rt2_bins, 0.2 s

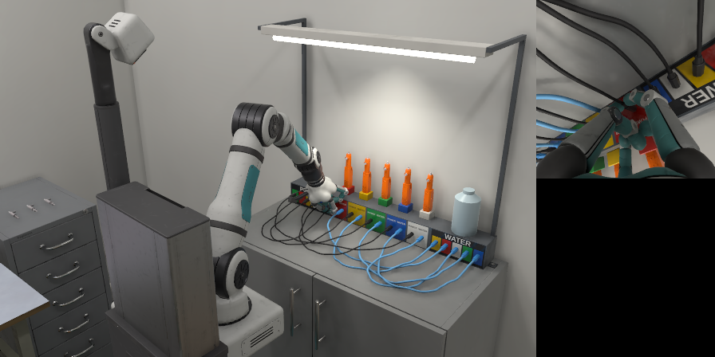R 704 207 42, 48 3 -88, 88 5 48, 39, tips 0 28 100, 9 -4 144, 16 22 108, -16 22 108, -8 -4 143. Base. Camera -586 -856 875, 63 67 -39, 72 -70 -3

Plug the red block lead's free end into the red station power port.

0 132 128 130 128 123 128 192 128 128 128 128 128 128 128 128 128 128 128 128 128 128 128 128 128 128
